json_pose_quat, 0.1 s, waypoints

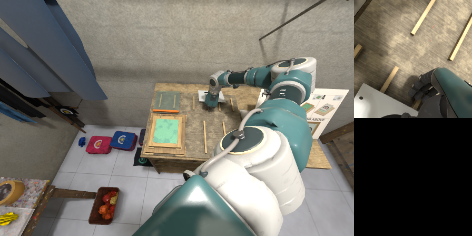R 373 -598 64, 39 -50 -77, -50 58 -64, 31, tips 16 25 124, 21 70 125, 4 72 125, -13 72 121, -27 75 109. Base. Head -41 57. Camera 104 -53 735, 41 -35 -84, -66 -75 0
{"arm": {"position": [0.373, -0.598, 0.064], "rotation": [0.103, -0.323, 0.884, -0.322], "gripper": 0.031, "thumb": [0.016, 0.025, 0.124], "index": [0.021, 0.070, 0.125], "middle": [0.004, 0.072, 0.125], "ring": [-0.013, 0.072, 0.121], "little": [-0.027, 0.075, 0.109]}, "base": [0.000, 0.000, 0.000], "head": [-0.719, 0.999]}

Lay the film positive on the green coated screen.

{"arm": {"position": [0.390, -0.575, 0.065], "rotation": [0.064, -0.224, 0.912, -0.338], "gripper": 0.032, "thumb": [0.015, 0.023, 0.124], "index": [0.021, 0.070, 0.126], "middle": [0.004, 0.071, 0.124], "ring": [-0.013, 0.070, 0.121], "little": [-0.027, 0.072, 0.109]}, "base": [0.000, 0.000, 0.001], "head": [-0.715, 0.996]}
